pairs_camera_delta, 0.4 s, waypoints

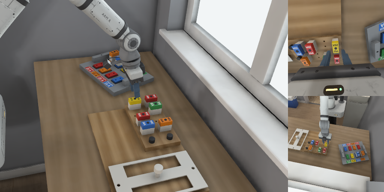R -34 -18 1193, 10 78 62, -33 -56 76, 35. Camera 776, 7 -82 -57

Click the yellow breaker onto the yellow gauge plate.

position x=-3 y=+38 z=+26 rotation rx=-0.1 ry=+0.4 rz=+0.2
